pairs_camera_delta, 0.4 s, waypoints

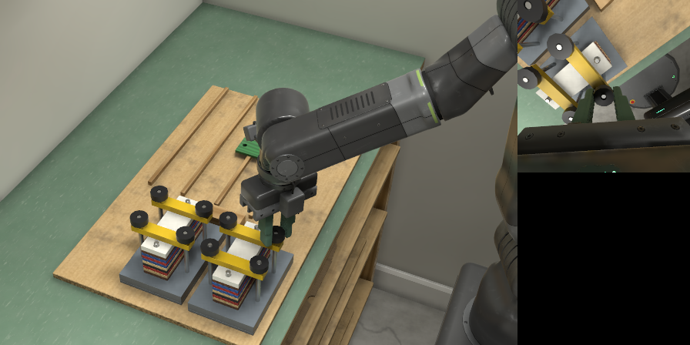R 28 96 1217, -3 75 66, 84 -34 42, 27. Base. Camera 1008, 3 -75 -66

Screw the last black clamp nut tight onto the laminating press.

position x=+0 y=+1 z=+1 rotation rx=-1.5 ry=+42.4 rz=+37.7 grip=-10 | base forward=+0 left=+0 turn_left=+0.0
